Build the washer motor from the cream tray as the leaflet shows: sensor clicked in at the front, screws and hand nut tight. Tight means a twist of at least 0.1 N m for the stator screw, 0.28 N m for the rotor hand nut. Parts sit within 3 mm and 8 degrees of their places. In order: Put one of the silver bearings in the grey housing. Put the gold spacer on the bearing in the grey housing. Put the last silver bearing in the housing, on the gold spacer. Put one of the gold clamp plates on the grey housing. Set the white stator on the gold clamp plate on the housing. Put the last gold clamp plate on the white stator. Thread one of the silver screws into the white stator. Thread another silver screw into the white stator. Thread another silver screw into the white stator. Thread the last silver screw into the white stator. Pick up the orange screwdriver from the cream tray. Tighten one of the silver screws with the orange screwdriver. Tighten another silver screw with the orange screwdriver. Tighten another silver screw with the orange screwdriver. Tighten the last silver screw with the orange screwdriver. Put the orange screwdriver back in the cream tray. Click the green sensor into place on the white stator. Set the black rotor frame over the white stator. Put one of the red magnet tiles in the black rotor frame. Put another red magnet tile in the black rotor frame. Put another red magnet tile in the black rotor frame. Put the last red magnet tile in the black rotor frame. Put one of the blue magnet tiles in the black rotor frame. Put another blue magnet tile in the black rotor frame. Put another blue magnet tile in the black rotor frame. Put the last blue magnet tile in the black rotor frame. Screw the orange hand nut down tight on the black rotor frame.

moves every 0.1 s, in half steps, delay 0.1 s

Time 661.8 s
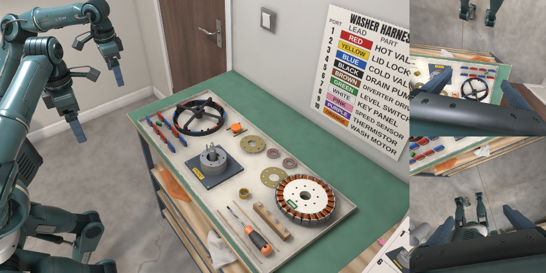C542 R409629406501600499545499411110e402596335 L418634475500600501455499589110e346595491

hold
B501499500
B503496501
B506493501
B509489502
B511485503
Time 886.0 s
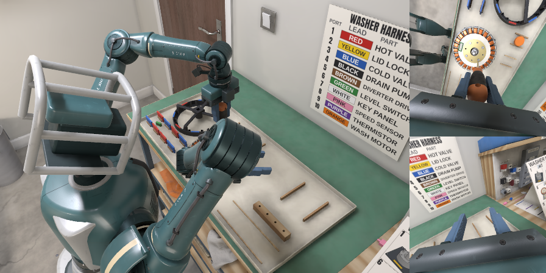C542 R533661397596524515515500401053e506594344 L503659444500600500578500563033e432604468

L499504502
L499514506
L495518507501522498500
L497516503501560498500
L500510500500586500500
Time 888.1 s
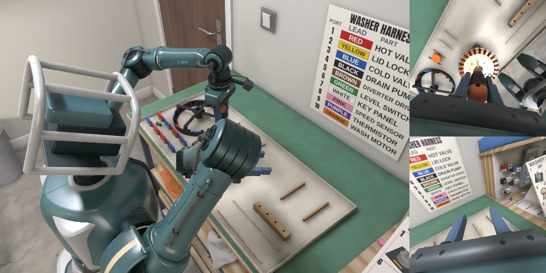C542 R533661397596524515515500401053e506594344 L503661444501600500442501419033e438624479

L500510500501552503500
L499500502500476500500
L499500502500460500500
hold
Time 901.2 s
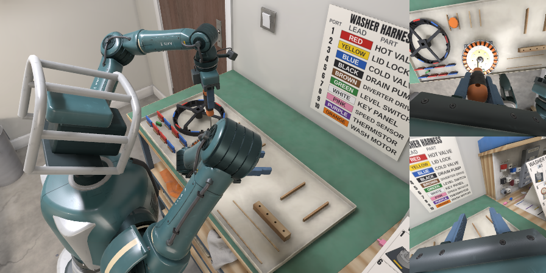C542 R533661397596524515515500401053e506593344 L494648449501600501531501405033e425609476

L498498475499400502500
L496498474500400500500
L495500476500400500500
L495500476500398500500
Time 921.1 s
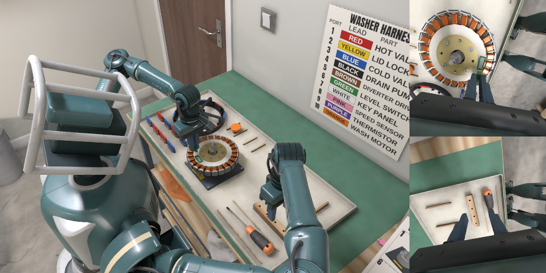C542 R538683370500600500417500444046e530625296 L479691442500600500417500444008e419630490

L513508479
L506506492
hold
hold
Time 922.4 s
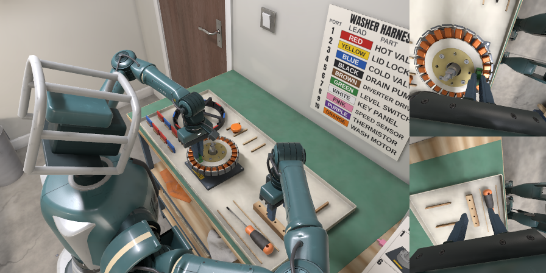C542 R538683370500600500417500444046e530625296 L481695438500600500416500447008e425630488

L500510500
L500510500
L500508500
hold
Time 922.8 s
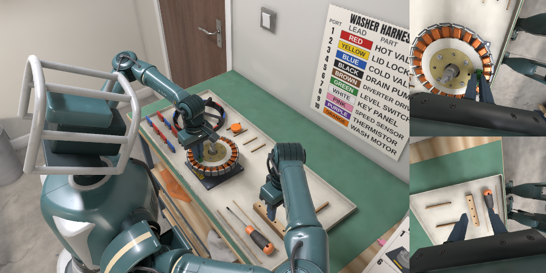C542 R538683370500600500417500444046e530625296 L481697438500600500416500446008e426631488

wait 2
L500506500
L500510500
L500516500
L500520500
L500524500
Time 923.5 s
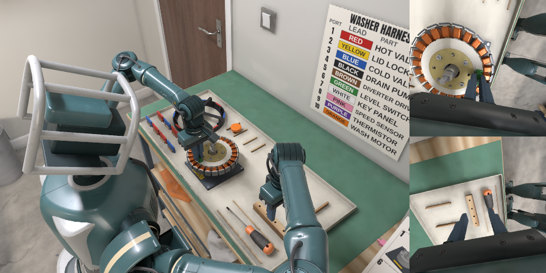C542 R538683370500600500417500444046e530625296 L481697438501600500416501446008e426632488

L502526501
L502502501
hold
hold
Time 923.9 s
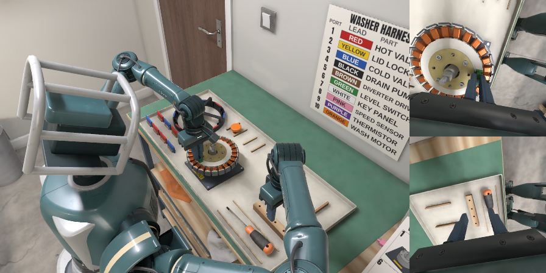C542 R538683370500600500417500444046e530625296 L481697438500600500416500446008e426632488

hold
hold
hold
L502498501
L502496501
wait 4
L502498501500500500511
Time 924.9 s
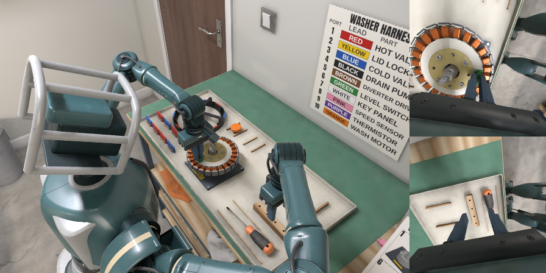C542 R538683370500600500417500444046e530625296 L481697438500600500416500446008e426632488

hold
hold
hold
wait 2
L498482499
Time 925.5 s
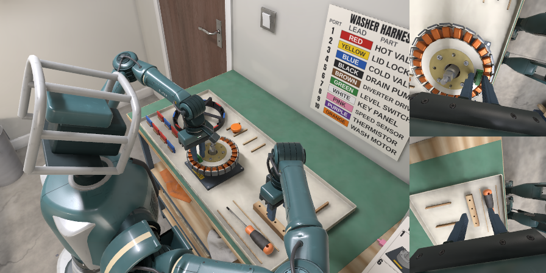C542 R538683370500600500417500444046e530625296 L482697438500600500416500446019e426632488

L498460504
L498438519
L498430540500498500537
L498450577500496500500
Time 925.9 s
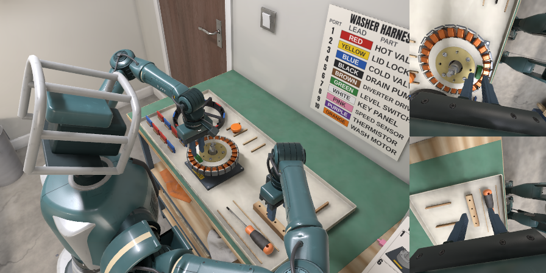C542 R538683370500600500417500444046e530625296 L481689440500600500416500447019e424629488

L497482610500496500500e439512520
L496498627500496500500e439520520
L494500628500496500500e447524517
L494502626500496500500e460522511
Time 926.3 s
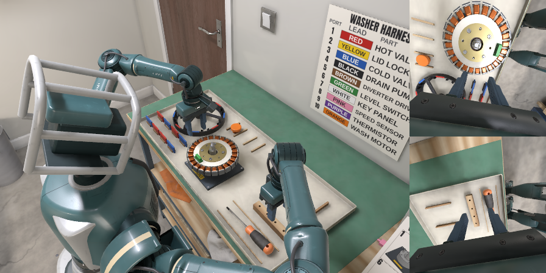C542 R538683370500600500417500444046e530625296 L481683461500600500417500444050e412631491

L495502628500496500500e471514507
L495502628502496501500
L494502626502496501500
L496502627502496501500
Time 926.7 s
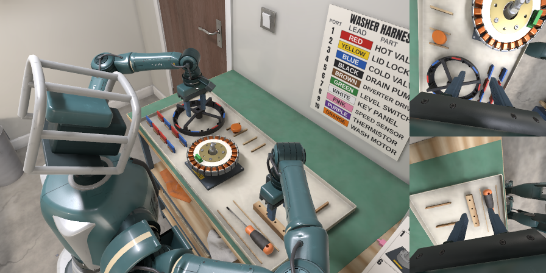C542 R538683370500600500417500444046e530625296 L480683487500600500419500442056e405635493

L496506622500496500500
L498530603500496500500
L500556576
L500570541
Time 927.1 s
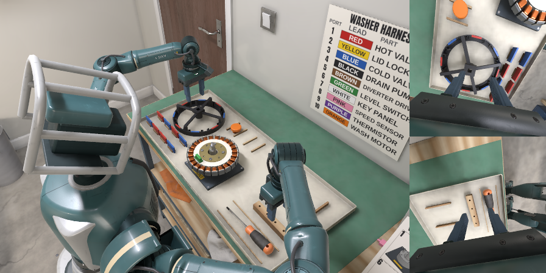C542 R538683370500600500417500444046e530625296 L479685513500600499421499439056e407638494

L500570515
L502552501503500499500
L503536499
L501518498
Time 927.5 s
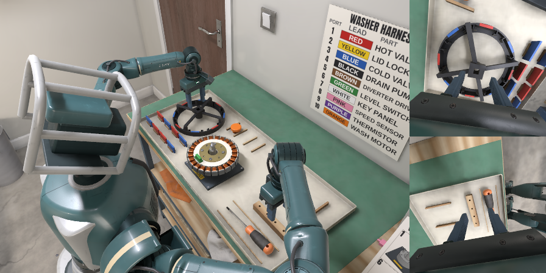C542 R538683370500600500417500444046e530625296 L479699518500600499421500439056e407643495

hold
hold
hold
L506512502500498500500
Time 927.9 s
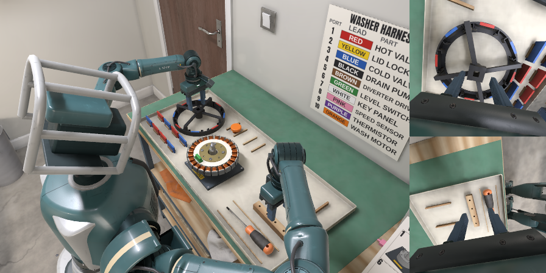C542 R538683370500600500417500444046e530625296 L479701518500600500421500439056e407644495

L507524503
L506528502e509502499
L502522501
L502510501
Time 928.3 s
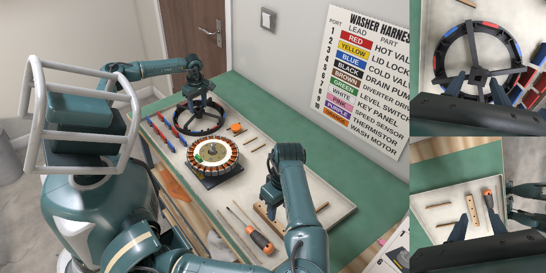C542 R538683370500600500417500444046e530625296 L480706518500600500421500438056e409645495

L500504500
hold
L500500500500500500460
L500500500500500500460
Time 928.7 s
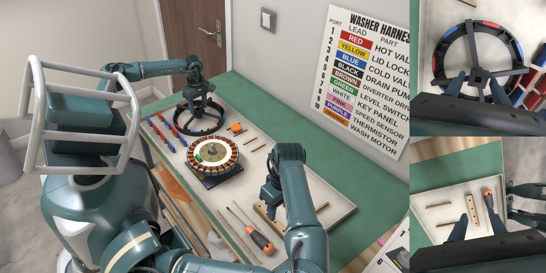C542 R538683370500600500417500444046e530625296 L480706518500600500421500438056e409645495

L500500500500500500460
L500500500500500500460
L500500500500500500490
L500500500500500500490
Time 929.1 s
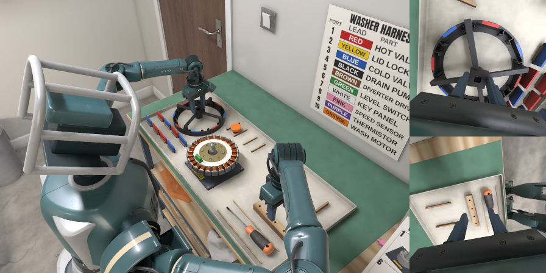C542 R538683370500600500417500444046e530625296 L480706518500600500421500439040e409645495

L500500500500500500490
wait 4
L500482500
L500460500
L503428497
L503404488
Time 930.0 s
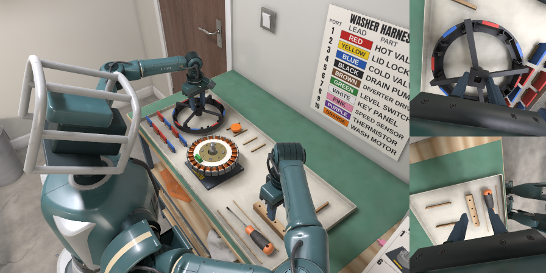C542 R538683370500600500417500444046e530625296 L480701518500600500421500438040e409644495

L506390470
L510390450500502500500
L516406426500504500500
L521428405500504500500e509462489
